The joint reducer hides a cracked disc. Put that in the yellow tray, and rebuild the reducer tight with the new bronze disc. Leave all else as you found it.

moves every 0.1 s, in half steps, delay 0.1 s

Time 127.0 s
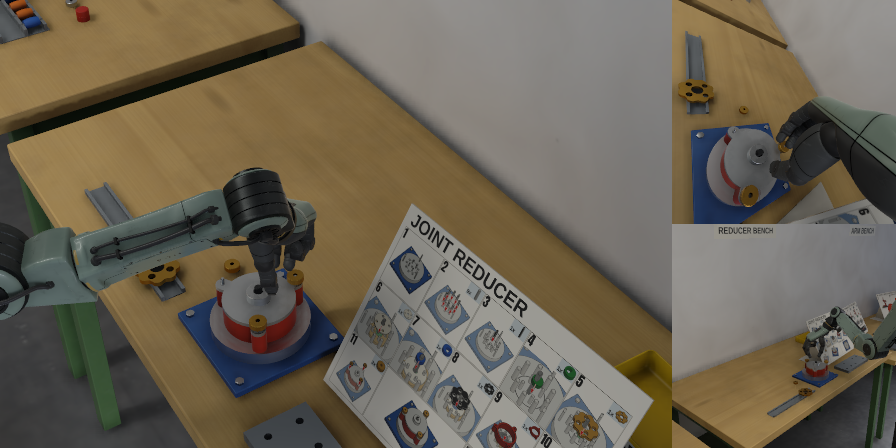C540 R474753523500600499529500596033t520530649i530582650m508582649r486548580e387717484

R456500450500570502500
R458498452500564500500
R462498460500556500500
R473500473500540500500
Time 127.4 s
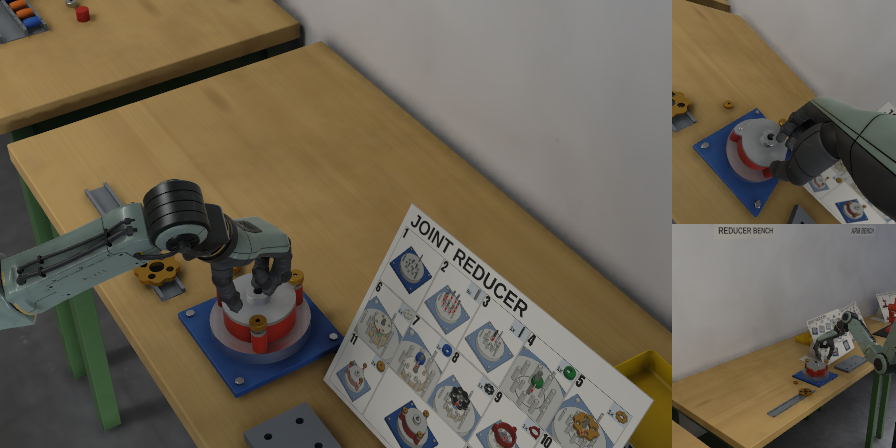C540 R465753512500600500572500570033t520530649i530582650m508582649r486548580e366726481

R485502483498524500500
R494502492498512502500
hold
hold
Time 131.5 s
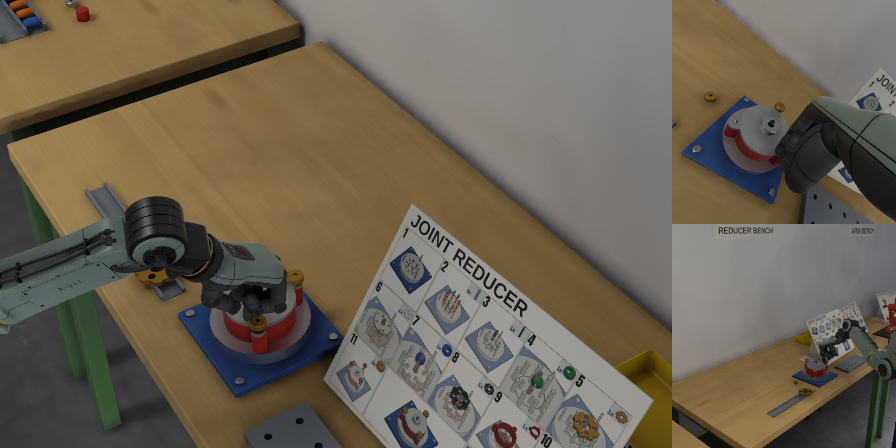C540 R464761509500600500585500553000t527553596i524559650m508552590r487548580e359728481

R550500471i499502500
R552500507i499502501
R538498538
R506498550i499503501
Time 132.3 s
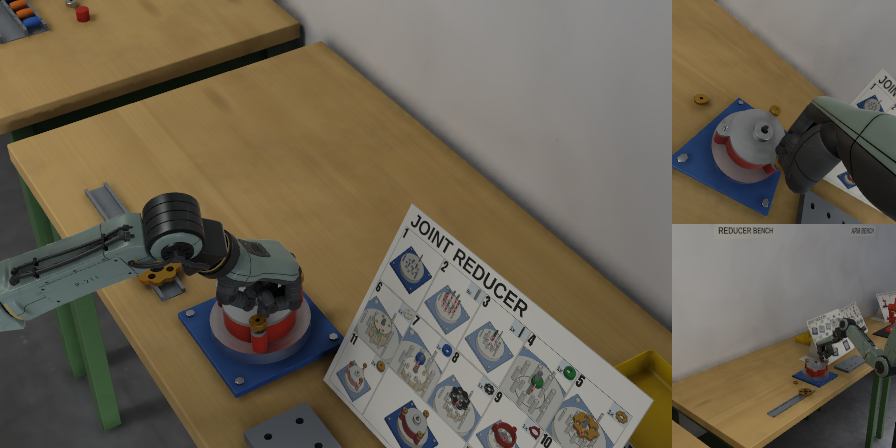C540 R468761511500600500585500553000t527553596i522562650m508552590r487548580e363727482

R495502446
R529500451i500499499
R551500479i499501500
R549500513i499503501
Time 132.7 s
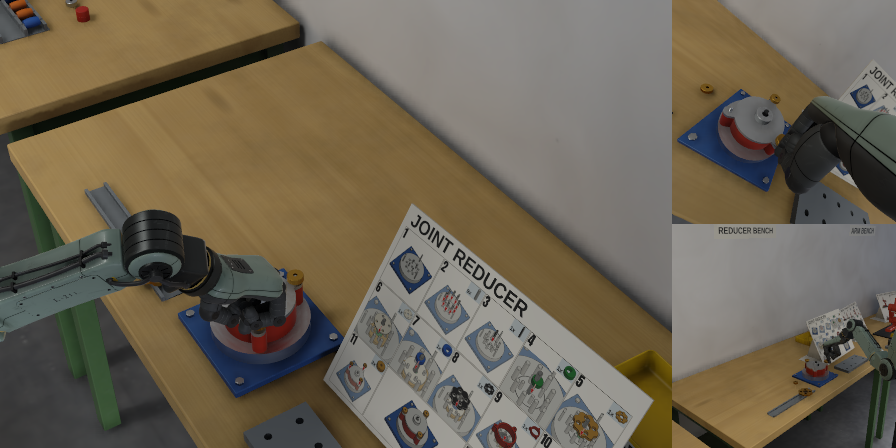C540 R466761503500600500585500553000t527553596i524554648m508552590r487548580e361728480

R534498540
R502498548i499502501
R470498541
R453498512i500498499
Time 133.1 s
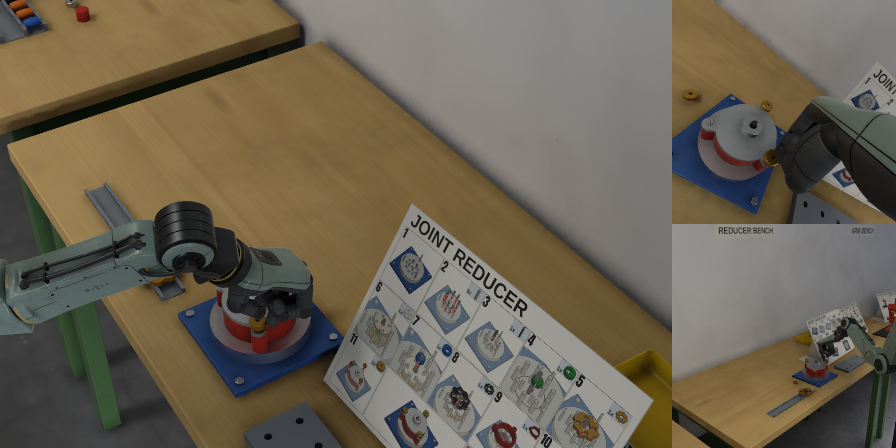C540 R473761509499600500585501553000t527553596i523559649m508552590r487548580e367726482

R453500484
R474502459i500496499
R503500446i500498499
R534500460i500498500
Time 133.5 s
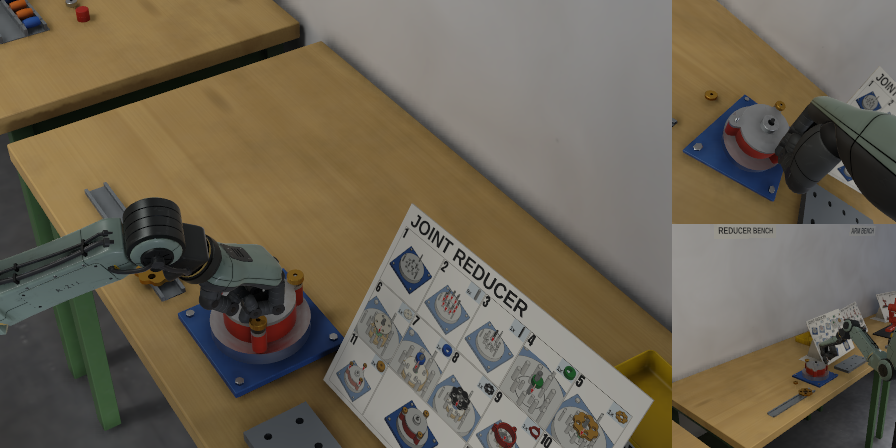C540 R464761509500600500585500553000t527553596i523557648m508552590r487548580e359728481

R553500479i500501501
R538500494i500500501
Ri500502501
Ri500502501
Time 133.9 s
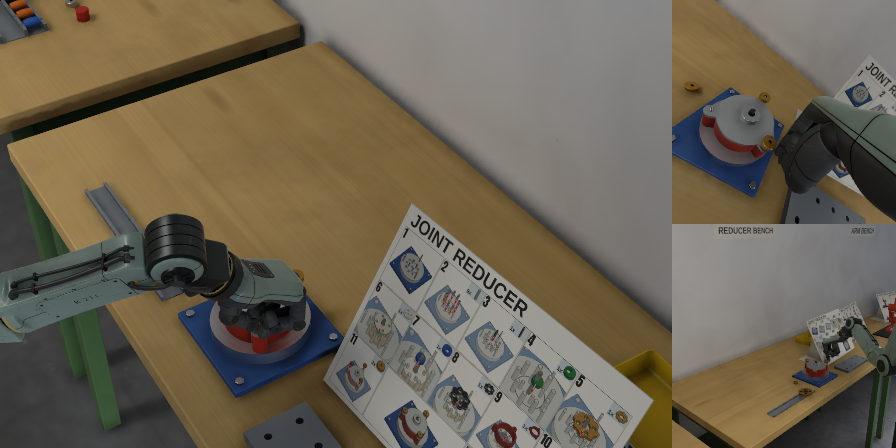C540 R472761502499600500585501553000t527553596i524556648m508552590r487548580e366726480

Ri499503501
hold
hold
R502502500
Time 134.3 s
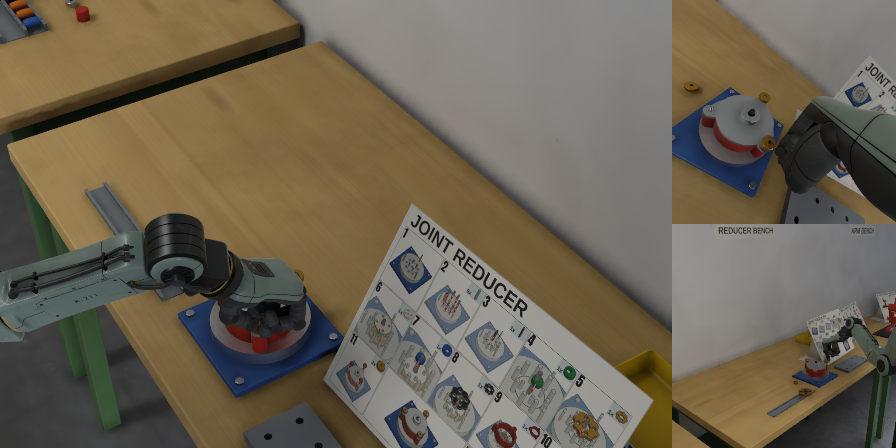C540 R472761502500600500585500553000t527553596i523557649m508552590r487548580e366726480

R502502500
hold
hold
hold
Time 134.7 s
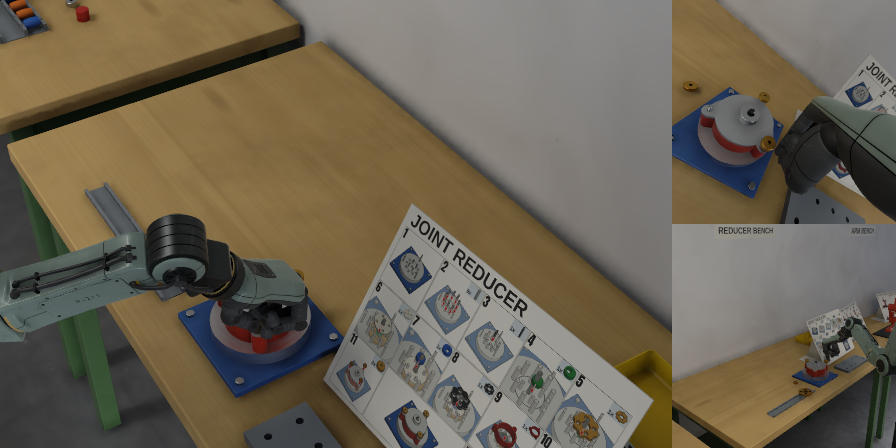C540 R472762502500600500585500553000t527553596i523557649m508552590r487548580e366726480

R512500507
R523500517
R530500538
R533502558
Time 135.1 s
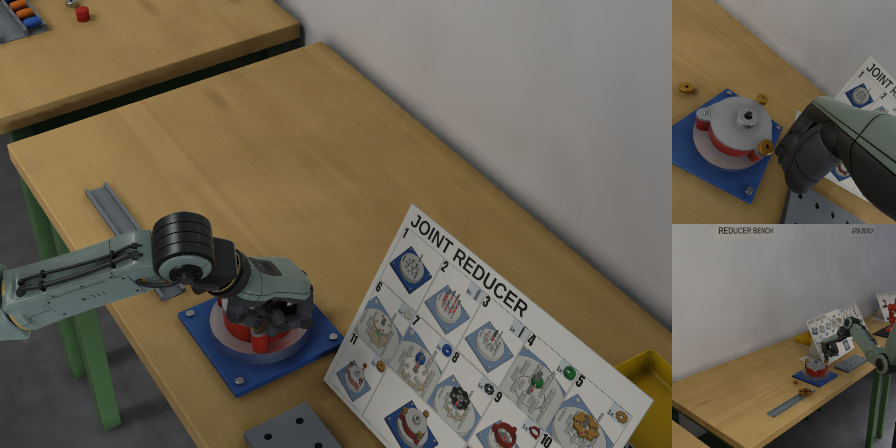C540 R475762503500600500585500553000t527553596i523557649m508552590r487548580e368725480

R536502572
R538500580
R538500578
R532502572
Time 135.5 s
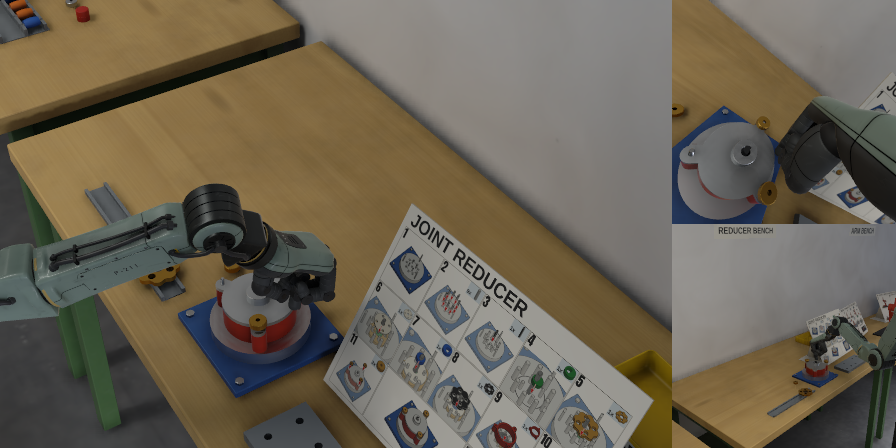C540 R483762519499600500585501553000t527553596i523557649m508552590r487548580e377722486

R513502563
R491500556
R468498536
R453498516
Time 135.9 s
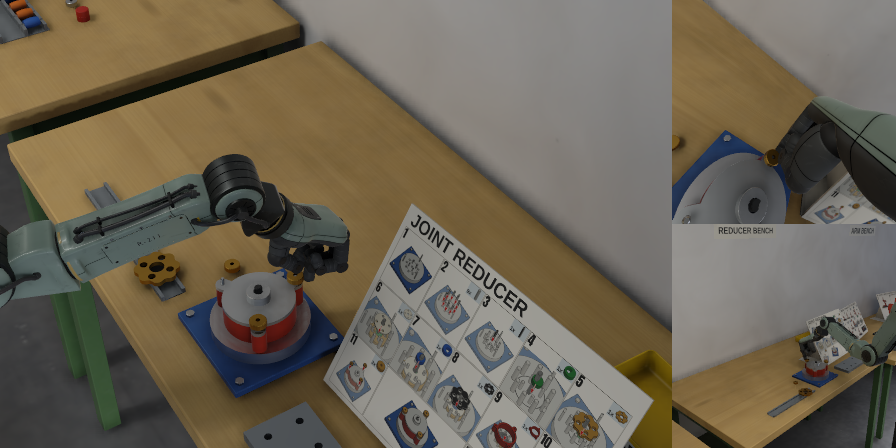C540 R486762533499600499585501553000t527553596i523558649m508552590r487548580e381719491

R455500484
R466502460i501497499
R497502448i501496499
R529500447
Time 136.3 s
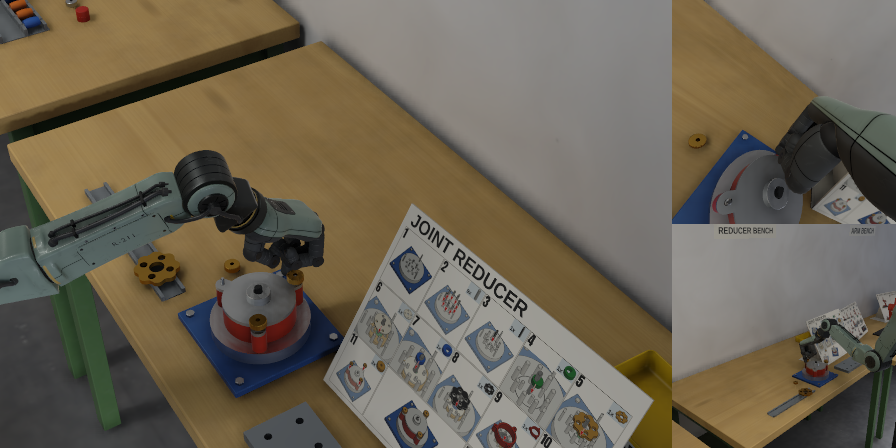C540 R478762534500600500585500553000t527553596i523560650m508552590r487548580e373723490

R549498473
R554502507i499504501
R534502538i498505502
R506500550i499502501
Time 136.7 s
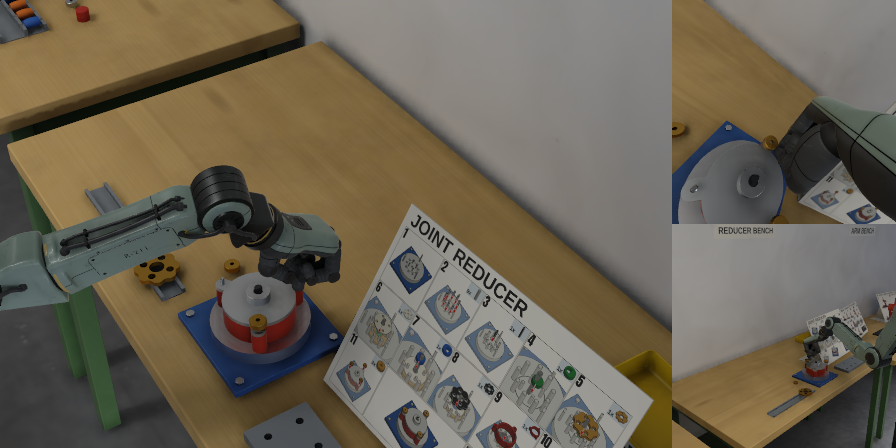C540 R485762527499600500585500553000t527553597i524555648m508552590r487548580e379720489

R474496539i499502501
R455496518i500499500
R455500488
R468502464i501496499
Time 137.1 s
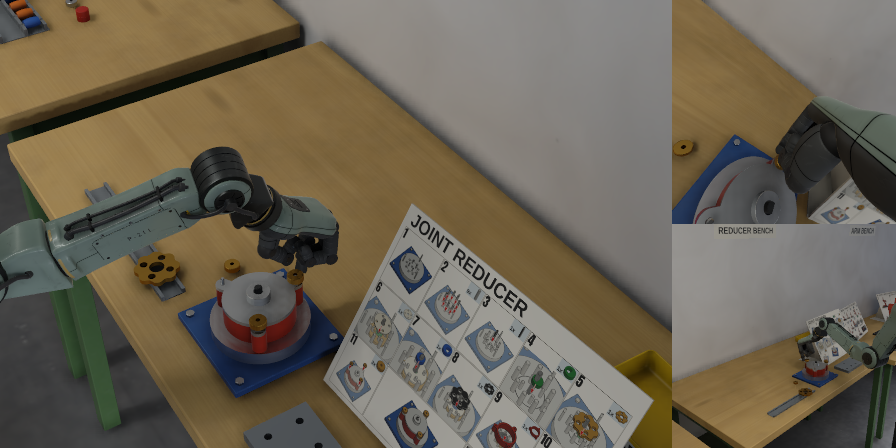C540 R481762535500600500585500553000t527553596i522562650m508552590r487548580e377721491

R495502450i501494498
R525500445
R548498468i499501500
R554500501i499504502
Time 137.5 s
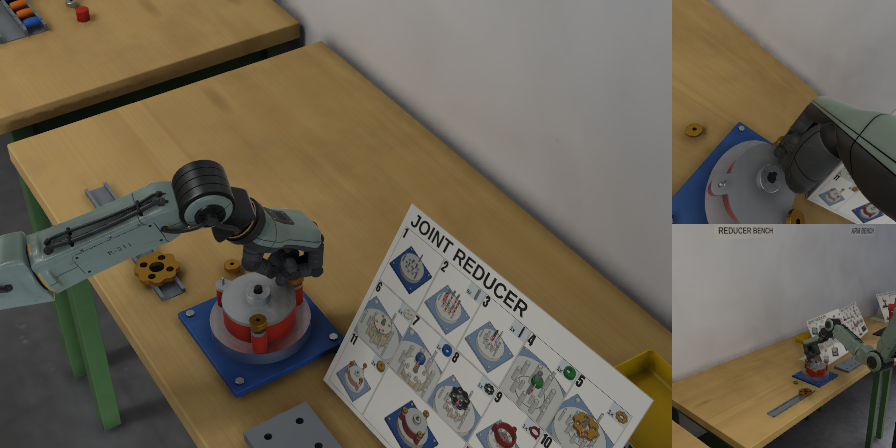C540 R479762527500600500585500553000t527553596i524553647m508552590r487548580e374723488

R536500534i499504502
R510500551
R480498543
R459498524
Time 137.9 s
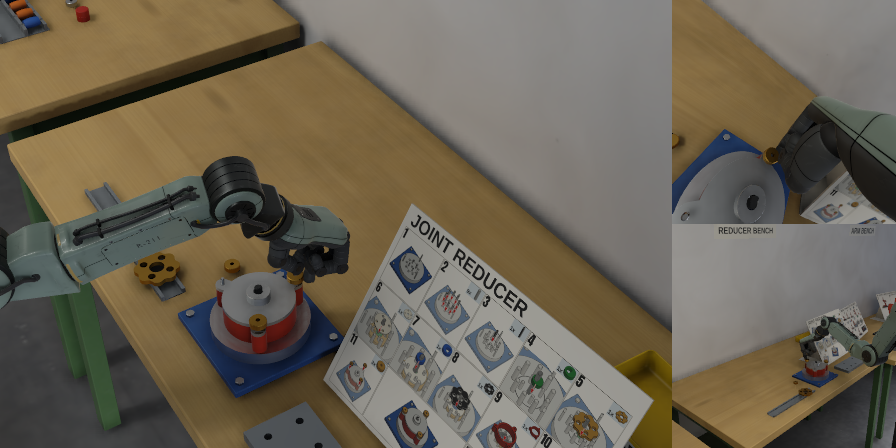C540 R486762532499600500585501553000t527553596i523558649m508552590r487548580e381719491

R452500492
R460500466
R487500449
R519500445i500498499
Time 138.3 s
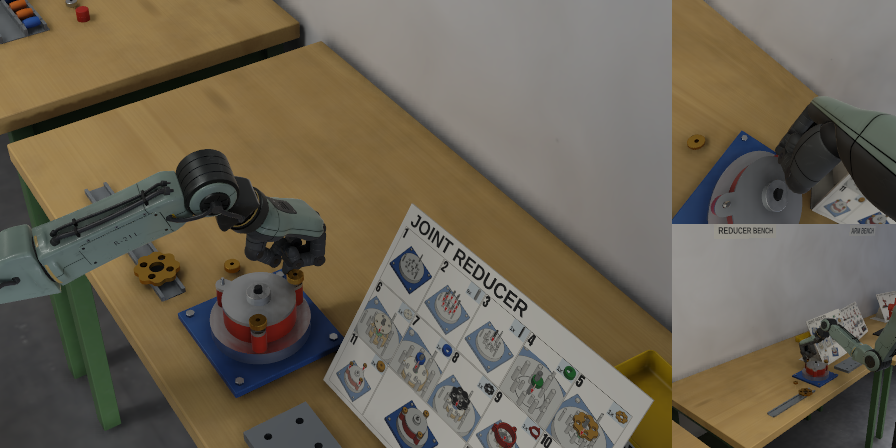C540 R478762534500600500585500553000t527553596i523560650m508552590r487548580e373723490

R546500466
R554500497
R541500530i500502501
R518500549
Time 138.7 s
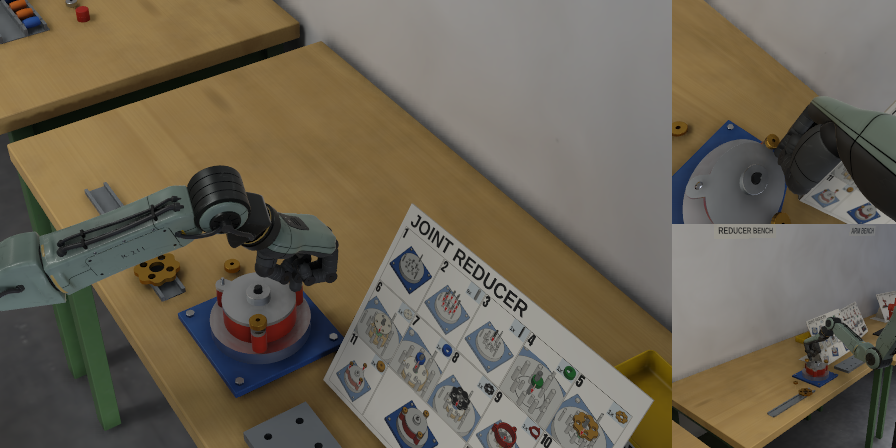C540 R484762526500600500585500553000t527552597i524554648m508552590r487548580e379721488

R486498545i499502501
R459498528i499501500
R452498500
R459500472i500499500
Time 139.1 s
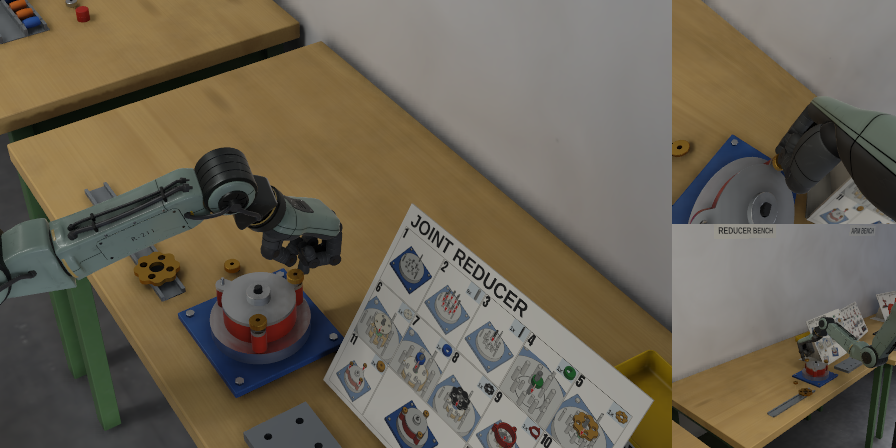C540 R483762535500600500585500553000t527553596i523561650m508552590r487548580e378721492

R484502453
R513502443
R543502448
R566502460i498494498
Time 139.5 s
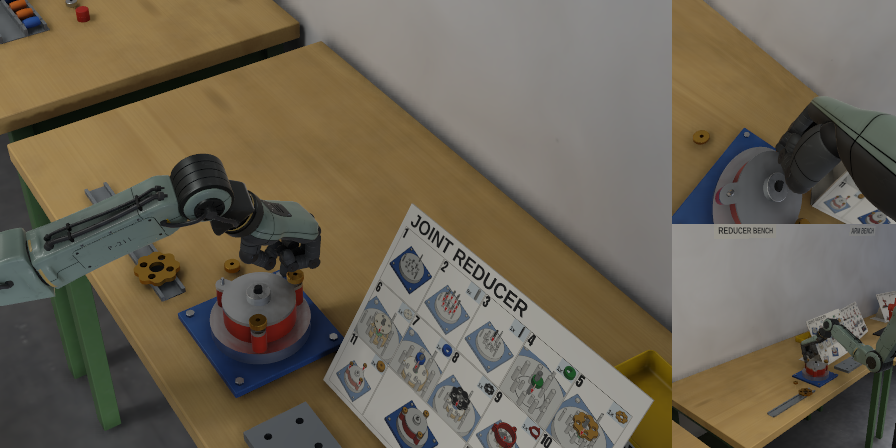C540 R476762533500600501584500554000t527553596i524565651m508552590r487548580e373723489

R560498499i499502501
R532502542i499503501
R491500556i500501500
R460496544i500502501
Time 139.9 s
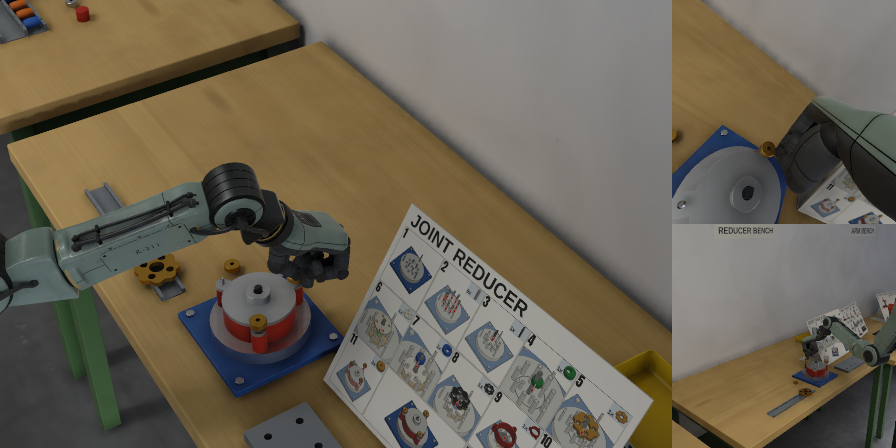C540 R487762530499600500585501553000t527552597i524555648m508552590r487548580e381719490

R448498507i500502501
R455498472
R482500453i499500500
R511502446i500497499
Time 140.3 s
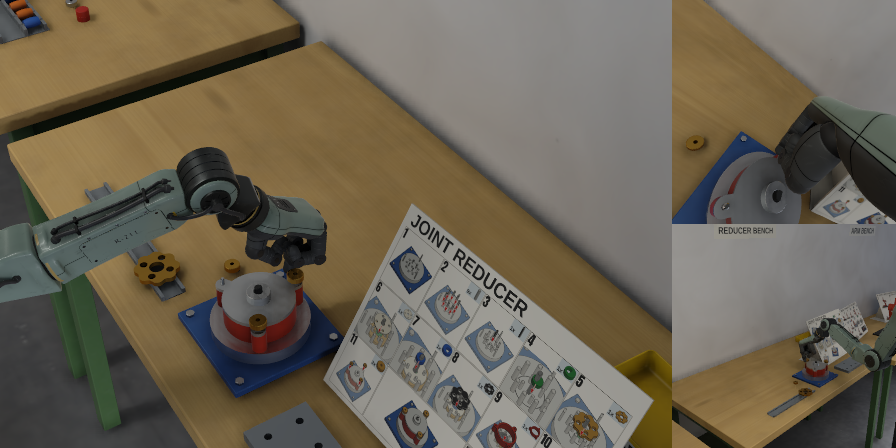C540 R477761534500600500585500553000t527553596i523561650m508552590r487548580e374723490

R540500456i499500500
R555498477
R540500492
Ri499504501
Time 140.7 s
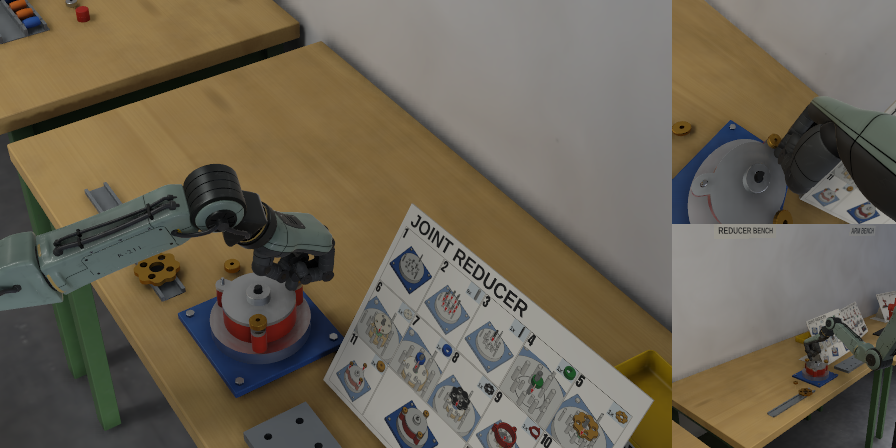C540 R483762526500600500585500553000t527553597i524555648m508552590r487548580e378721488

Ri500501500
hold
R500498496
hold
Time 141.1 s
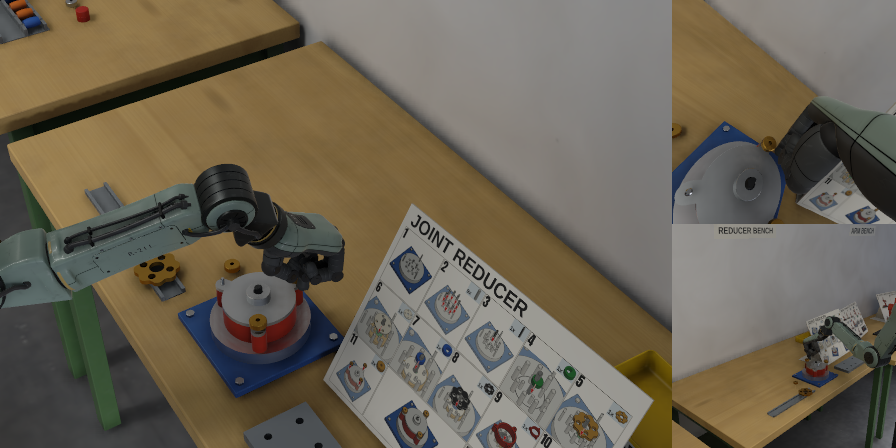C540 R485762526500600500585500553000t527552597i523557649m508552590r487548580e379720488

hold
R502500498
R500498498
hold
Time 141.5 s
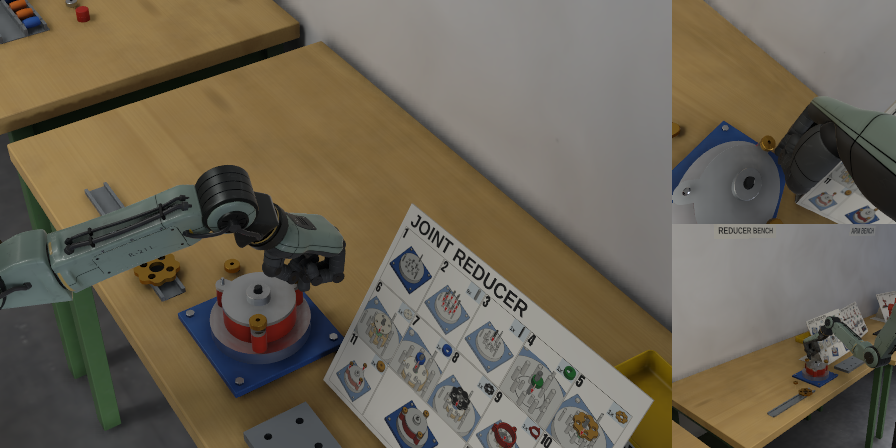C540 R485762525500600500585500553000t527552597i523556649m508552590r487548580e379720488

hold
hold
R509500524
R512500547
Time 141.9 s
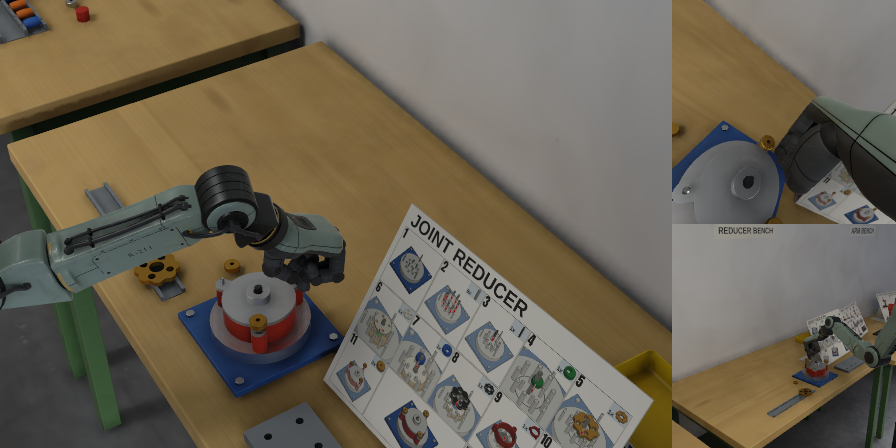C540 R485762525500600500585500553000t527552597i523556649m508552590r487548580e379720488

R494500548
R466500536i499502501
R449500509i500502501
R449500479i500499500
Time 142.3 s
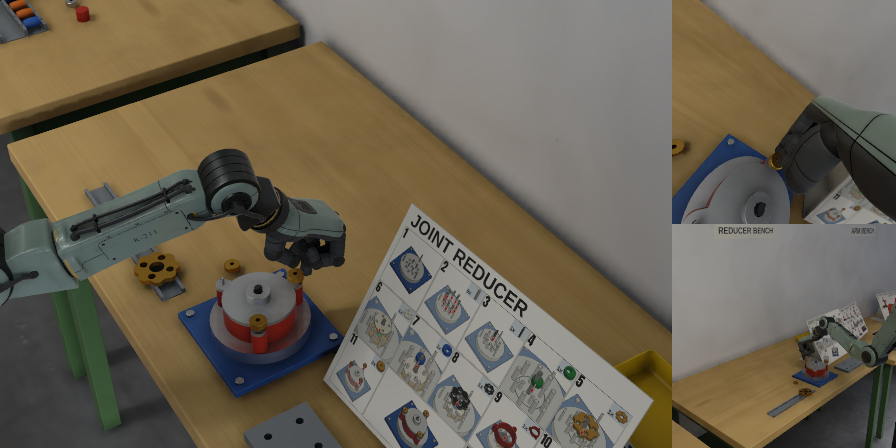C540 R484761535500600500585500553000t527553597i523560650m508552590r487548580e379720491

R472502457i501496499
R503504442i501490497
R537504446i500488496
R559504455i499488496
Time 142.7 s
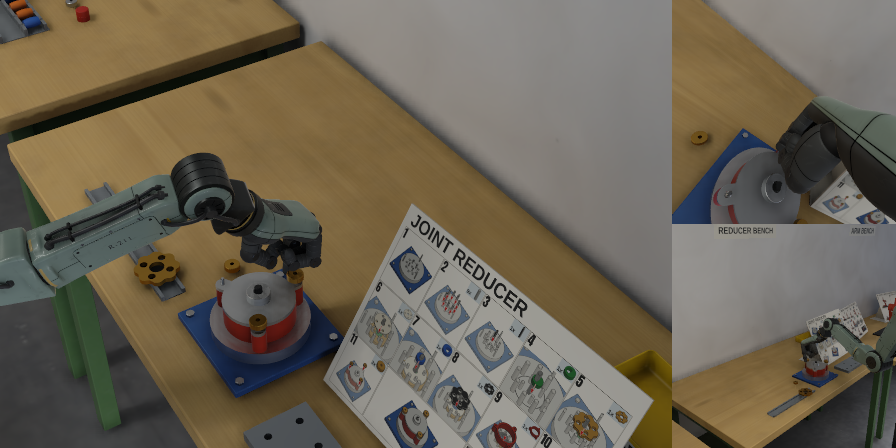C540 R477761532500600502584499554000t527553596i525569652m508552590r487548580e374723489

R562504469
R553502485494508496500i499491497
R510504509i499487496
R466498534i500495498
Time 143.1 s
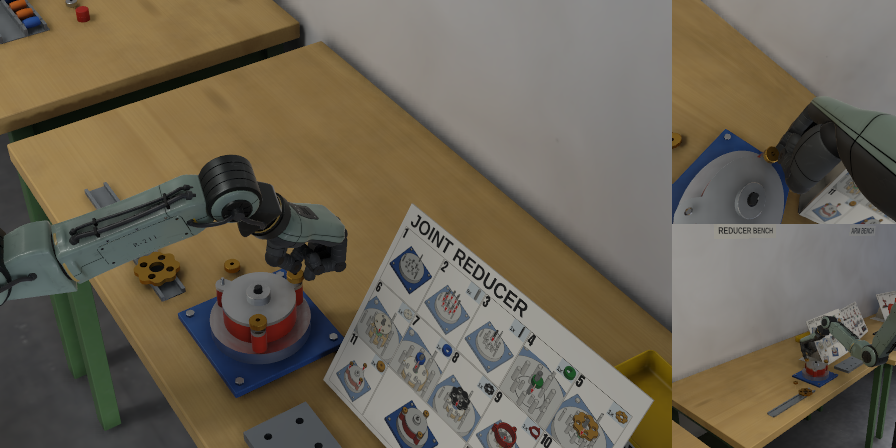C540 R487762530499600500585500553000t527553596i523558649m508552590r487548580e381719490

R445496526i500501500
R442502499498498502500i500497499
R468504460
R503500438i500496499
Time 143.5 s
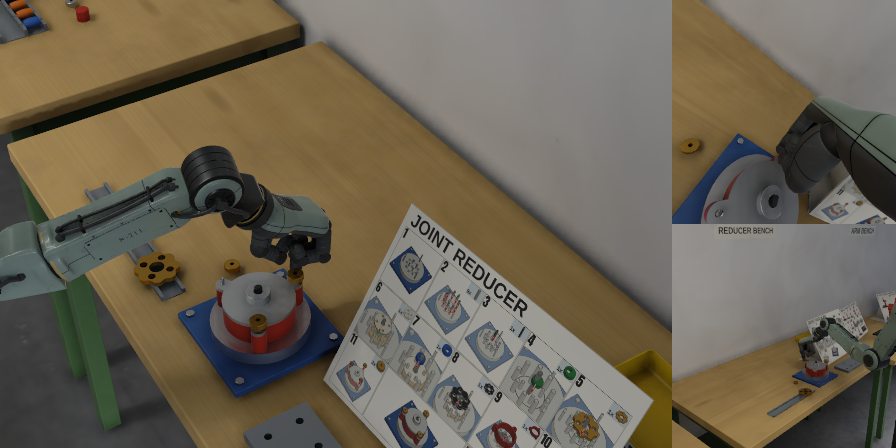C540 R479761535500600499585500553000t527553596i523560650m508552590r487548580e375722490

R539500448i500499499
R553500477i500501500
R536502496i500502501
Ri500500501
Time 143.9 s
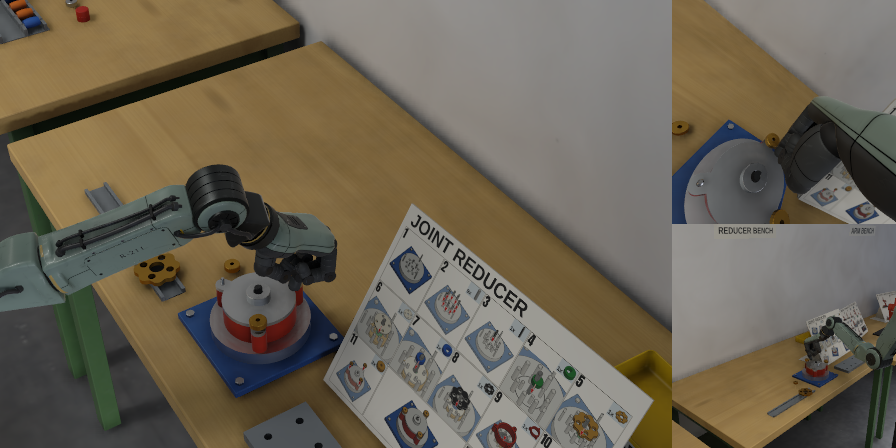C540 R484761525499600500585501553000t527553596i524555648m508552590r487548580e378721488

R498498498500502498500i500501501
hold
R500500498
hold
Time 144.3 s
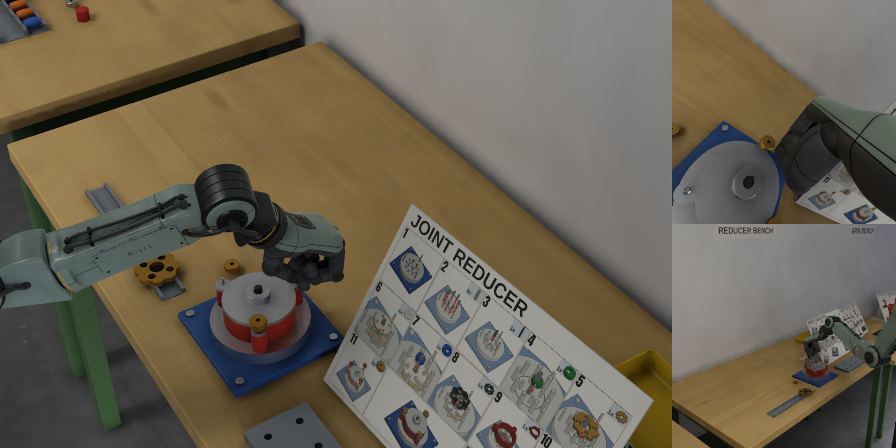C540 R485761525500600500585500552000t527553596i524557649m508552590r487548580e379720488

hold
R498498502
R496498502
hold
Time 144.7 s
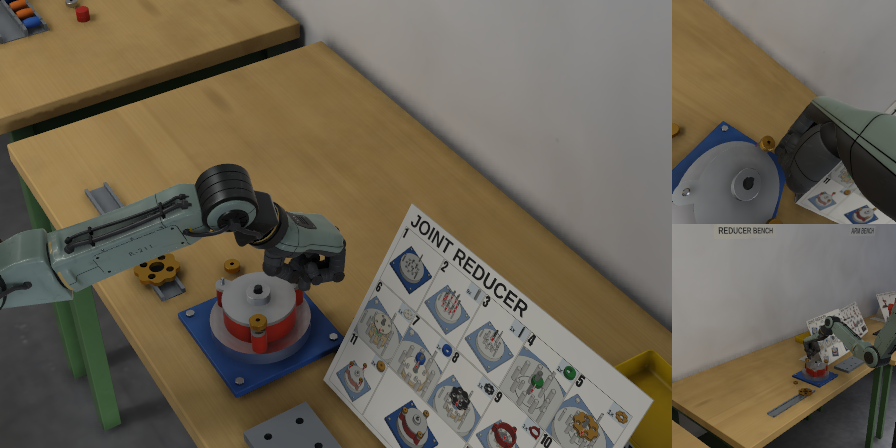C540 R485761526500600500585500552000t527553596i524557649m508552590r487548580e379720488

hold
hold
hold
R509500524
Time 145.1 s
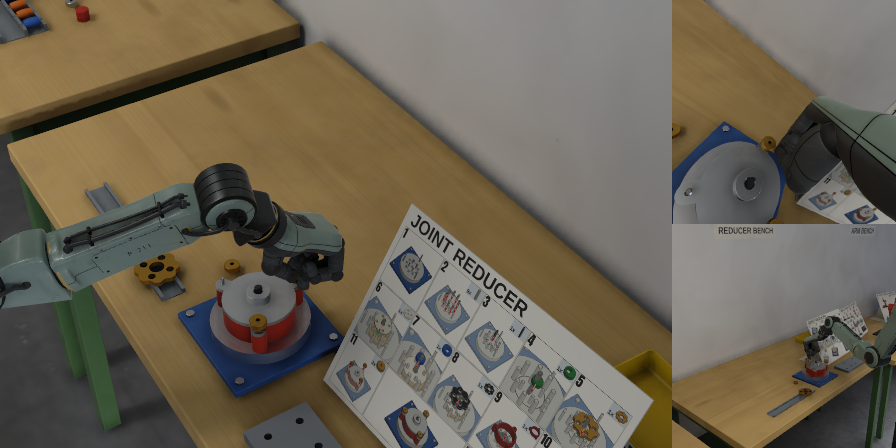C540 R485761526500600500585500552000t527553596i524557649m508552590r487548580e379721488

R514500547
R493500550
R466502538
R449500509i499500500
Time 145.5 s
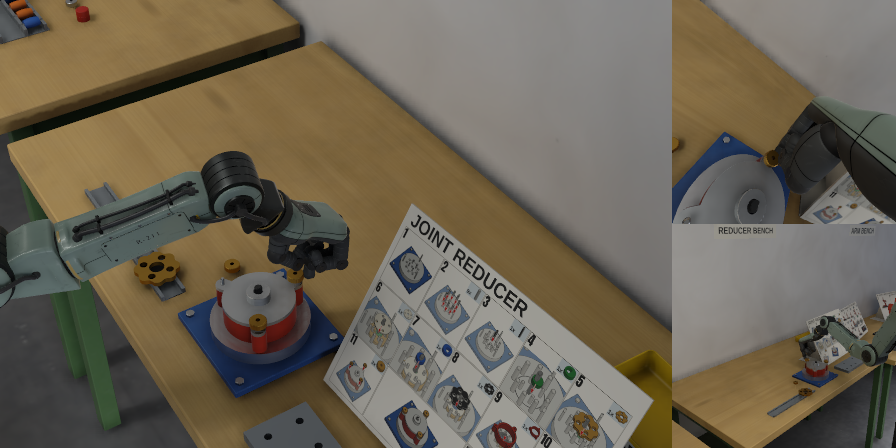C540 R486761533500600500585500552000t527553596i523558649m508552590r487548580e381719491

R451500480
R474500457
R505500444i500496499
R539500452
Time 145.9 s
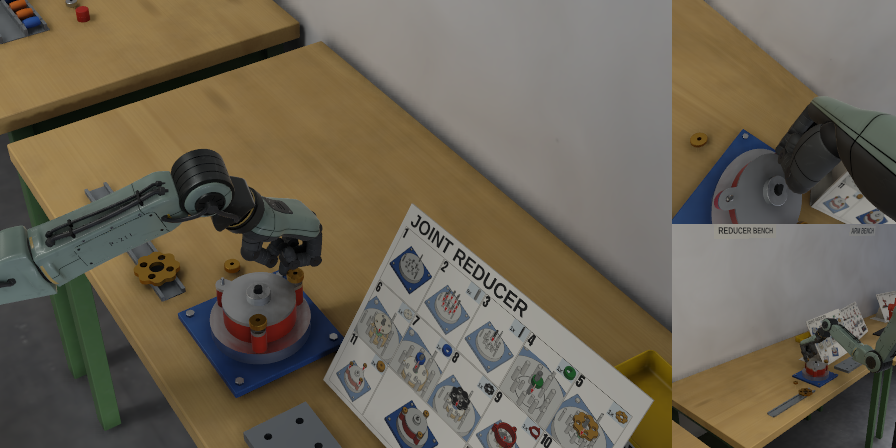C540 R476761532500600500585500553000t527553596i523558649m508552590r487548580e373723490

R553500479
R536502496i499502501
R512500503i500501500
hold
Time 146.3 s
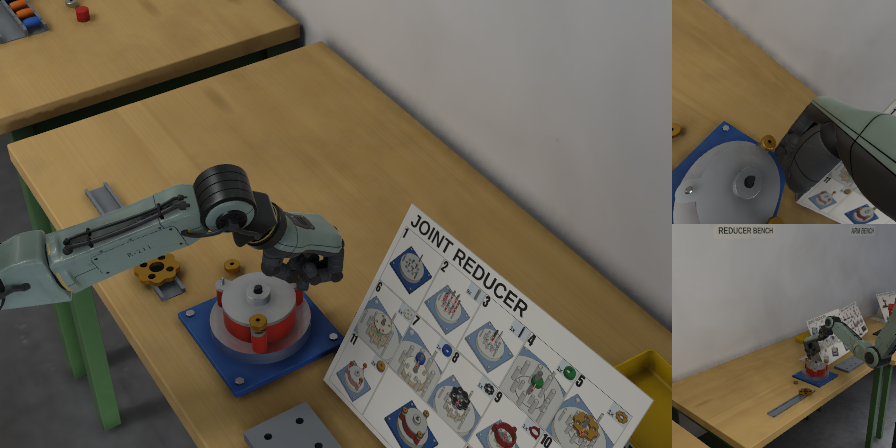C540 R485762526499600500585501552000t527553596i523557649m508552590r487548580e379720488

Ri500501500
Ri500502501
hold
R506498500
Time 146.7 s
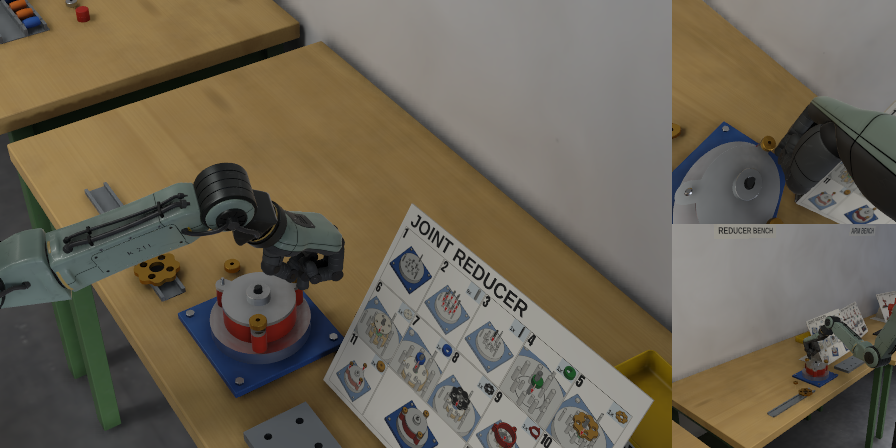C540 R485761526500600500585500552000t527552597i524556649m508552590r487548580e379720488

R512492501
R514484501
R508476500
R502472500
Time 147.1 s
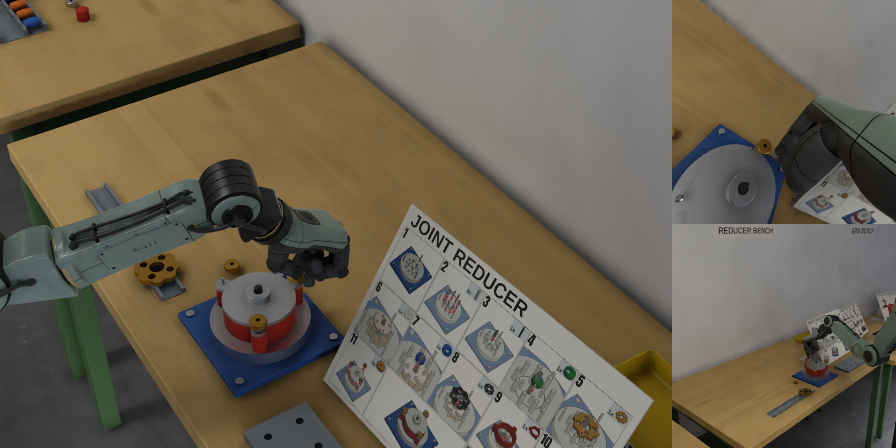C540 R487760526500600500585500552000t527553596i523558649m508552590r487548580e381719489

R500476500
R500482500
R500486500
R500490500
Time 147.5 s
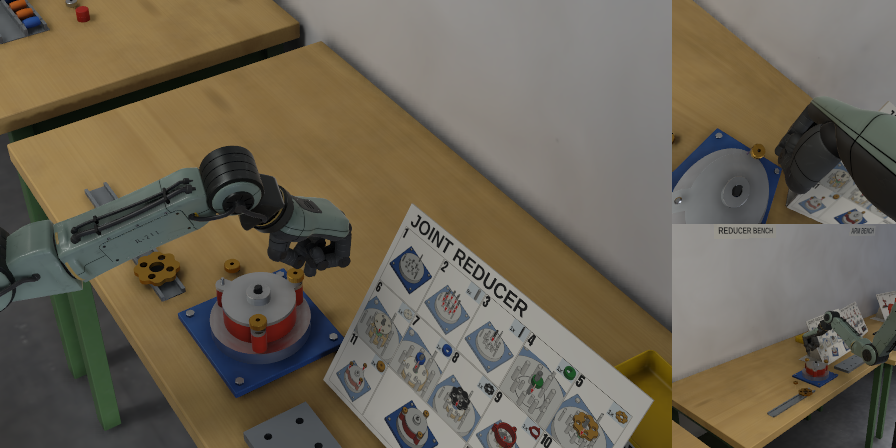C540 R487754526500600500585500552000t527553596i523558649m508552590r487548580e383719489

hold
hold
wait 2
R500500498
R500498498
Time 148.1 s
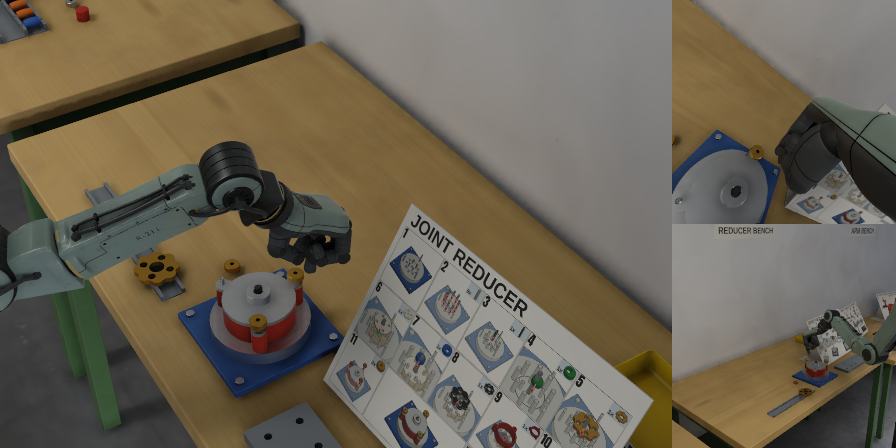C540 R487753526500600500585500552000t527553596i523558649m508552590r487548580e383718489

hold
hold
hold
Rt500501502i499503501
Rt499500517i497520504
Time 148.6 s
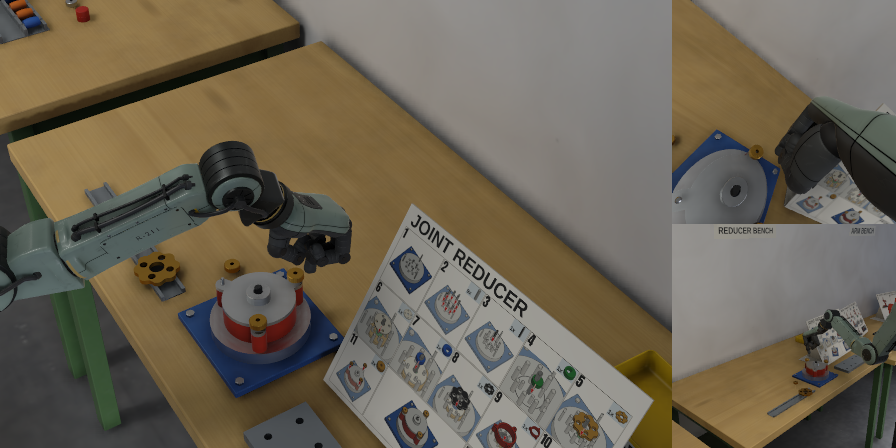C540 R487753526500600500585500552000t527553597i523558649m508552590r487548580e383718489

Rt496481543i496543504
Rt493448548i497554500
Rt494437529i499548495
Rt497456507
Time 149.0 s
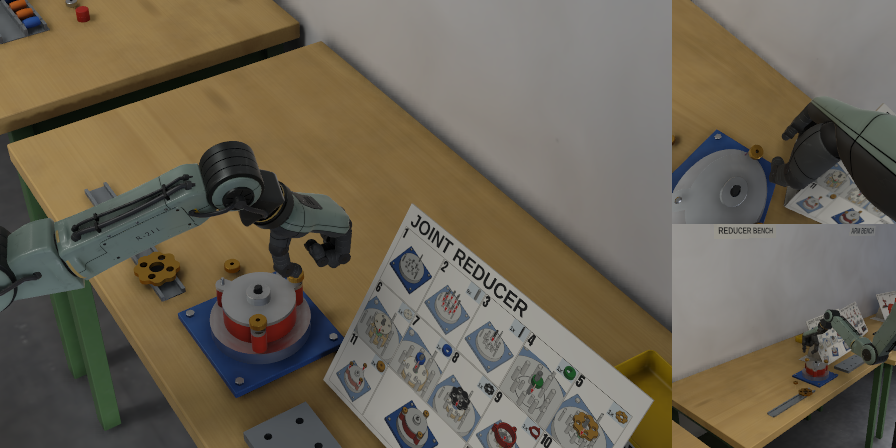C540 R487753526500600500585500552041t521519647i519606653m508552590r487548580e383718489

Rt499480498
hold
hold
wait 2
R492500506t500503501i499498500
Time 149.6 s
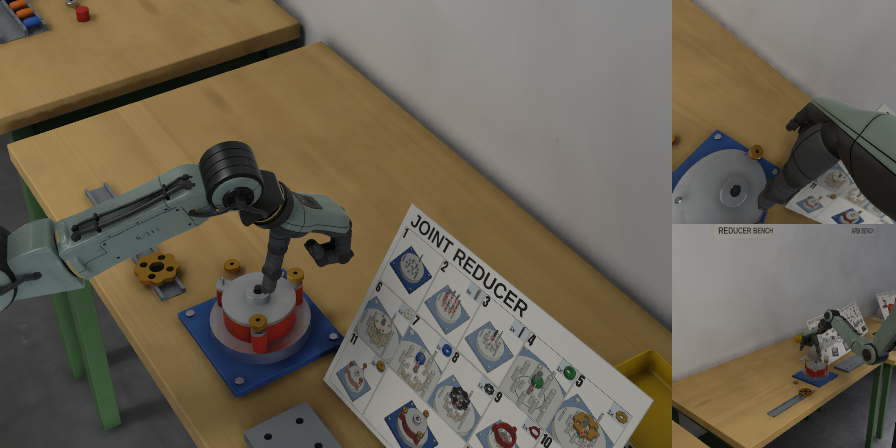C540 R487753526500600500585500552080t519487647i520620650m508552590r487548580e383718489

R483500513t500507501i499495500
R477500523t500509501i500493500
R475502527t500510500i500496498
R481510519t500510500
